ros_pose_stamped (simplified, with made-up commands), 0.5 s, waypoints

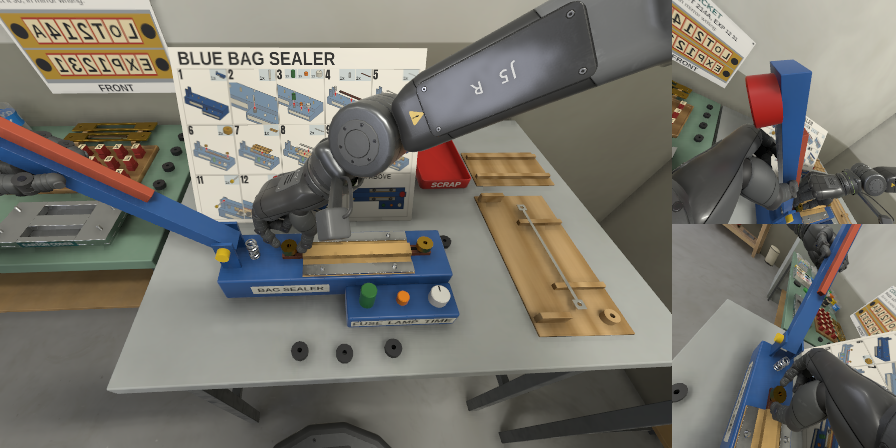R 427 45 89, 0 0 -100, 27 96 0, 14, tips 15 27 124, 15 67 125, 6 44 74, -10 40 66, -21 39 59. L 432 269 243, -3 -99 -17, -100 3 0, 16, tips 15 -25 124, 15 -66 126, 6 -45 62, -10 -43 55, -22 -41 51. Base. Head -4 40. Camera 166 -4 447, 64 -6 -77, -7 -100 1
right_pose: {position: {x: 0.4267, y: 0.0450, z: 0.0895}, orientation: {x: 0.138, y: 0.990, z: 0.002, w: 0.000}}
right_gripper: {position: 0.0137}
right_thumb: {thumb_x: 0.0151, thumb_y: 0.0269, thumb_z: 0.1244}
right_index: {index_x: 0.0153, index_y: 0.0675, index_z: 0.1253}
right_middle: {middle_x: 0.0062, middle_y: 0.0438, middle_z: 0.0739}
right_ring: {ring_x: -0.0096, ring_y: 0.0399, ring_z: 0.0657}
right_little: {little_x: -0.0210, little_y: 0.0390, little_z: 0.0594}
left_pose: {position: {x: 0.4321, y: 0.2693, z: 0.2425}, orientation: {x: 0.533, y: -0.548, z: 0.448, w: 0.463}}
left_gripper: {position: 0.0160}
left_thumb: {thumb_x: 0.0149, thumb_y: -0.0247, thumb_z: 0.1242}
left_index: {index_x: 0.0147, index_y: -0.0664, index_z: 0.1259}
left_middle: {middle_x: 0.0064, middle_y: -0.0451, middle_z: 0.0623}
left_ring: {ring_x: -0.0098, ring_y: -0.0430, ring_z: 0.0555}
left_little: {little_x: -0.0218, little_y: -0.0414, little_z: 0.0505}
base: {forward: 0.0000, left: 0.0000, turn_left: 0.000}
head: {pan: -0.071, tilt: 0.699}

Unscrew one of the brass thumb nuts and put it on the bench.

right_pose: {position: {x: 0.4268, y: 0.0446, z: 0.0881}, orientation: {x: -0.246, y: 0.969, z: -0.001, w: 0.000}}
right_gripper: {position: 0.0096}
right_thumb: {thumb_x: 0.0151, thumb_y: 0.0288, thumb_z: 0.1243}
right_index: {index_x: 0.0154, index_y: 0.0609, index_z: 0.1253}
right_middle: {middle_x: 0.0061, middle_y: 0.0440, middle_z: 0.0741}
right_ring: {ring_x: -0.0097, ring_y: 0.0400, ring_z: 0.0657}
right_little: {little_x: -0.0208, little_y: 0.0389, little_z: 0.0594}
left_pose: {position: {x: 0.4328, y: 0.2687, z: 0.2429}, orientation: {x: 0.533, y: -0.548, z: 0.448, w: 0.463}}
left_gripper: {position: 0.0011}
left_thumb: {thumb_x: 0.0172, thumb_y: -0.0397, thumb_z: 0.1210}
left_index: {index_x: 0.0168, index_y: -0.0508, index_z: 0.1216}
left_middle: {middle_x: 0.0064, middle_y: -0.0452, middle_z: 0.0623}
left_ring: {ring_x: -0.0099, ring_y: -0.0432, ring_z: 0.0551}
left_little: {little_x: -0.0214, little_y: -0.0414, little_z: 0.0506}
base: {forward: 0.0001, left: -0.0001, turn_left: 0.000}
